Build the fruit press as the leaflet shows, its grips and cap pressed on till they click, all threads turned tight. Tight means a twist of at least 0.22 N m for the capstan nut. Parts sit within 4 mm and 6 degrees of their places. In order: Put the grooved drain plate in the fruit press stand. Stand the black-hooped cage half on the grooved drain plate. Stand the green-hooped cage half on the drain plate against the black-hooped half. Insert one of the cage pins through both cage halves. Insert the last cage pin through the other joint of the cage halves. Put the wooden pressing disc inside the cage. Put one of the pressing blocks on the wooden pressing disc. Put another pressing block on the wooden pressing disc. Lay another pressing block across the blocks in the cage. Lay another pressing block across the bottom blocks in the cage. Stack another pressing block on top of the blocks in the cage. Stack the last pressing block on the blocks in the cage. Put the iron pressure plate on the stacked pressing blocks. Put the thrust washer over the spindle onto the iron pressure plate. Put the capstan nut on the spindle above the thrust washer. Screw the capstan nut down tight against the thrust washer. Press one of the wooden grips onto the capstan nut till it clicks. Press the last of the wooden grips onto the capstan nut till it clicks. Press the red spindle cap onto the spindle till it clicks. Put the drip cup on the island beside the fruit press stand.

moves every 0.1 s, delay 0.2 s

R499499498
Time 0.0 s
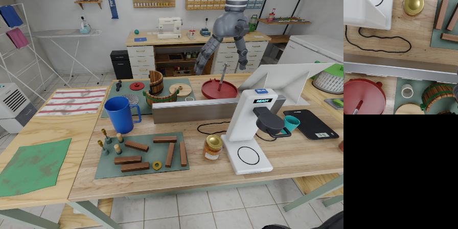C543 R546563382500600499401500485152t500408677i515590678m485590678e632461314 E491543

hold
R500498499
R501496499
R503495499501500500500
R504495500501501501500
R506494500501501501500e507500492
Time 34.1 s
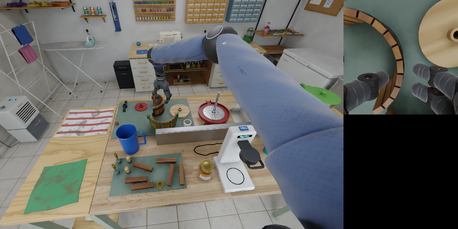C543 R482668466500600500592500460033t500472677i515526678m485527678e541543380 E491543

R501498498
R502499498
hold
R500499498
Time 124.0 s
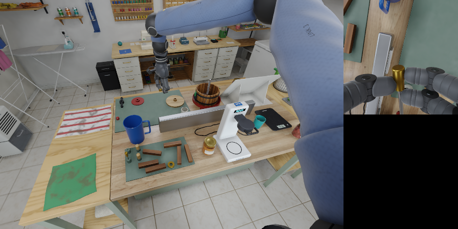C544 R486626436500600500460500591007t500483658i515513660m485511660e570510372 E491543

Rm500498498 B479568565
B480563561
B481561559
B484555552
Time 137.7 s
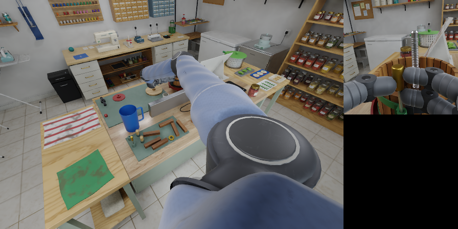C543 R500656547559512580579514440006t500483658i515512660m485510660e513575414 E447543

R501503498
R501503498
R501502498
hold
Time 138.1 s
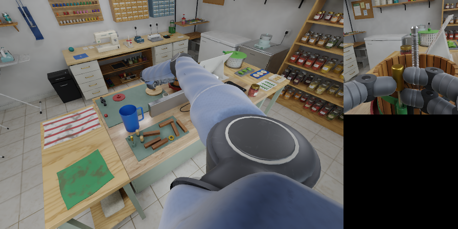C543 R500659547559512580579514440006t500483658i515512660m485510660e512577413 E447543

hold
R501498497
hold
Rt500502500
Rt500501500i500499500m500499500
Rt500499500i500501500m500501500
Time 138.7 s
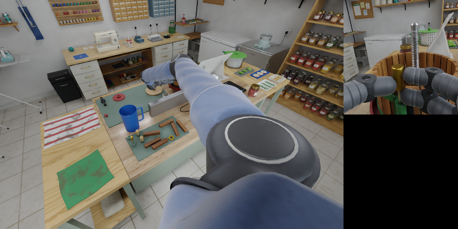C543 R500660547559512580579514440006t500483658i515512660m485510660e511577413 E447543

Rt500498499i500502500m500503500
Rt500497500i500504500m500504500
Rt500495500i500505500m500505500
Rt500489500i500513500m500515500
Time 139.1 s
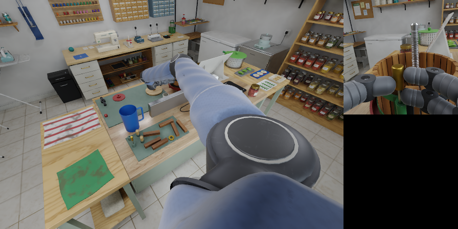C543 R500660547559512580579514440009t500481658i515513660m485512660e511577413 E447543

Rt500492500m500516499
Rm500511500
Rm500503500
hold
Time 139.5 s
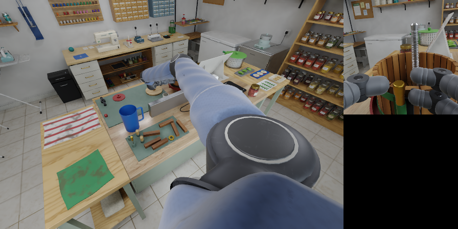C543 R500660547559512580579514440031t500472659i515525660m485526660e511577413 E447543

hold
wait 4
R498489494
R495480490
R491470485
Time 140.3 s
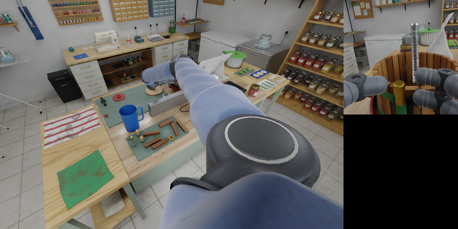C543 R500660547559512580579513440033t500471659i515527660m485527660e512576413 E447543

R487467479500502502500
R485469475499505508500
R487476475497507512500
R490485480497507512500
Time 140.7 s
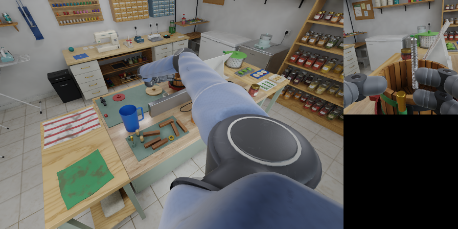C543 R495648540559514579578515439033t500471659i515527660m485527660e516569415 E447543

R493492485497507511500e483490499
R495496488497506510500e475479498
R494493487497506511500e474468499
R495491484495508513500e478468498
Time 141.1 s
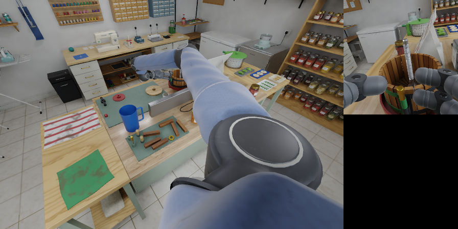C543 R492644533563528573568525431033t500471659i515527660m485527660e513562415 E447543

R494490481493509515500e488470498
R494491481492508516500e498476499
R495493482491508517500e505480499
R495494482491507517500e508485501
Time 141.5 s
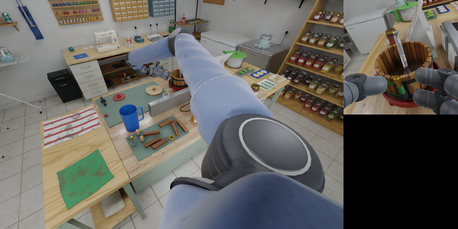C543 R489644526563545564555532423033t500471659i515527660m485527660e511548415 E447543

R494490483491507516500e512485500
R494493482490506516500e514490501
R494493482489506516500e517492500
R494493482489505516500e518495501
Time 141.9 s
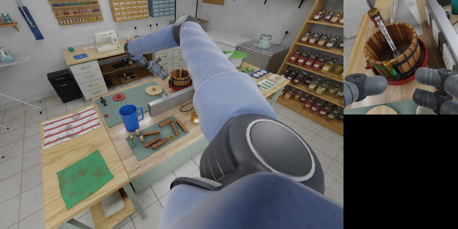C543 R486641519555566551540533414033t500471659i515527660m485527660e519538415 E447543

R494492482489504516500e520496501
R495493482488504515500
R496494483488503515500
R495494483488503516500
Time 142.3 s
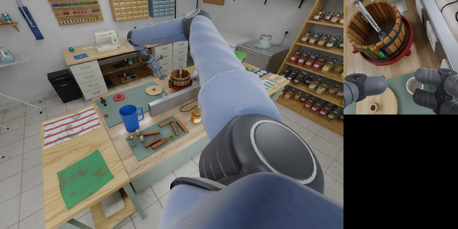C543 R483639512541584536527527407033t500471659i515527660m485527660e529535415 E447543

R496494483488502516500
R495494482487501515500e514498499
R495495482487501515500e510495499
R495494483487500514500
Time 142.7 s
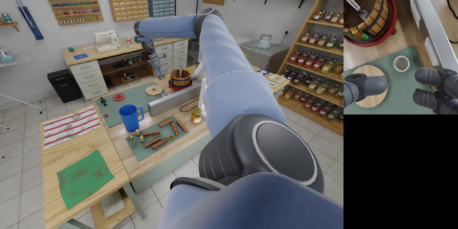C543 R480638504522596520519516403033t500471659i515527660m485527660e539534415 E447543

R496495485489500512500
R498497489492500509500e504505500
R499498493495500506500e499501500
R500498496497499503500
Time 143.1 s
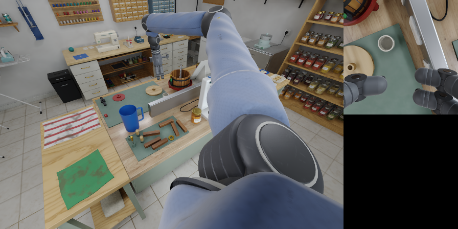C543 R477636498503600502516502401033t500471659i515527660m485527660e545534414 E447543

R500498497
hold
hold
Rt500498503i500503503m500503503
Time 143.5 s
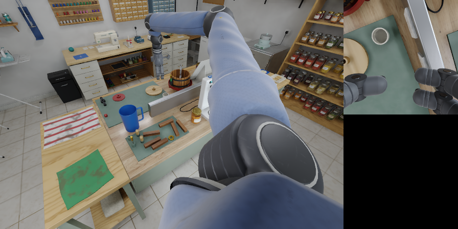C543 R476636497500600499517499402033t500471659i515527660m485527660e545533414 E447543

Rt500486512i500516512m500516512
Rt500465519i500539519m500539519
Rt500450515i500549515m500548515
Rt500453506i500542506m500541506
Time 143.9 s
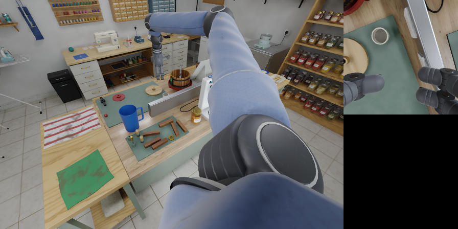C543 R476636497500600499517499402065t500456671i515544673m485544673e545533414 E447543

Rt500471499
Rt500487498i500514498m500514498
hold
Rm500505499
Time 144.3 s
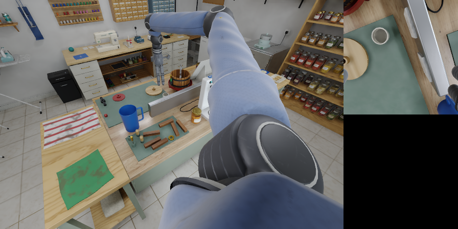C543 R476636497500600499517499402152t500409677i515586679m485586679e545533414 E447543

R498497491t500508500i500491500m500491500
R494497479t500512500i500488500m500488500
R489496465501498500500t500510499i500490499m500489499
R484496453500497501500t500508499i500490499m500490499e516496497
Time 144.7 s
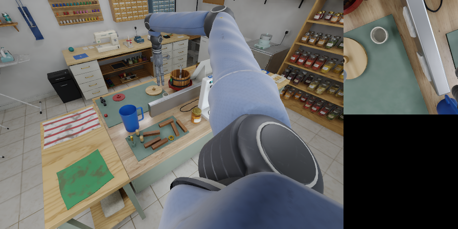C543 R475636493500600500517500402143t500416678i515582679m485581679e548533413 E447543

R480495444500497501500t500507499i500489499m500489499e512491497
R479495440499497500500t500507500i500488500m500488500e511494497
R478496438499496500500t500507500i500488500m500487500e509499498
R479497439499496500500t500507500i500487500m500487500e505501499
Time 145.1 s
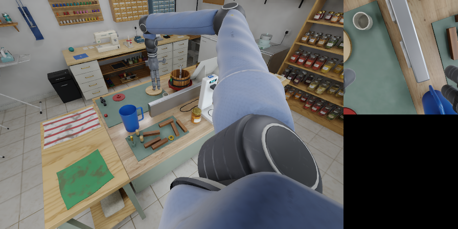C543 R467635472500600501522501402120t500426677i515569678m485568678e556530412 E447543

R478497439499496500500t500508500i500488500m500487500e501501500
R478496439498496501500t500508500i500488500m500487500e499499500
R478497437498496501500t500509500i500488500m500487500
R479497438499497500500t500509500i500488500m500488500
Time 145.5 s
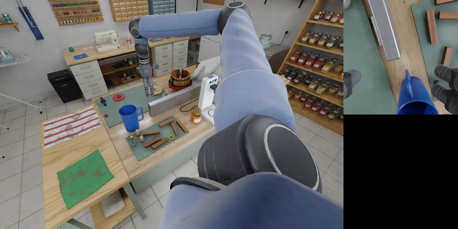C543 R458634447500600501527501404096t500435677i515554678m485552678e559530411 E447543

R478496438499497500500t500510500i500488500m500488500e487496502
R478496438498496500500t500510500i500488500m500488500e483484500
R478497438498496500500t500510500i500488500m500488500e480482500
R478498438499496500500t500512500i500488500m500488500e478488501
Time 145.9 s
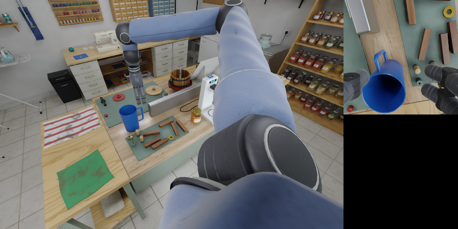C543 R448633419500600501533501406066t500448677i515538678m485536678e554526412 E447543

R479506440499497500500t500512500i500488500m500489500e474494502
R480518443498497500500t500512500i500495500m500496500
R483533454498497501500t500512500i500495500m500496500
R488547468t500513500
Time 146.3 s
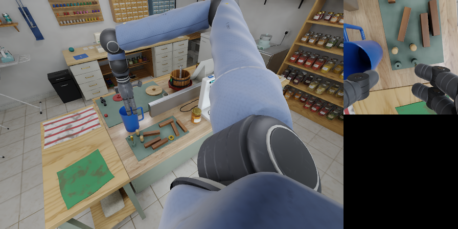C543 R441636398500600501537501407043t500461677i515526678m485525678e542522413 E447543

R494555482t500504499i500497500m500497500e482524506
R498554492t500514495i500487496m500488496e486524505
R500546497t500503500i500498500m500499500e491527504
R500534498t500512497i500493498m500493498e498526504
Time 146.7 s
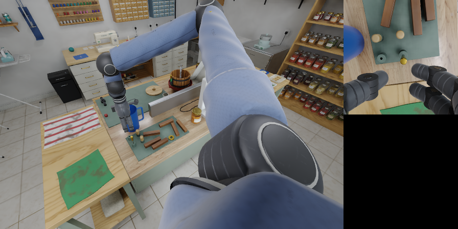C543 R438658389500600500538500408027t500472676i515522677m485521677e533530415 E447543

R500519498t500498502i500506502m500506502e500518502
R500507498
hold
R500498499
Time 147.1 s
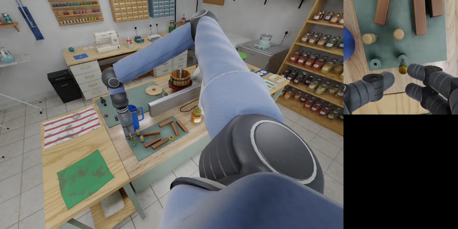C543 R438668388500600500538500408022t500477676i515521678m485521677e531537416 E447543

hold
hold
hold
R500499500
hold
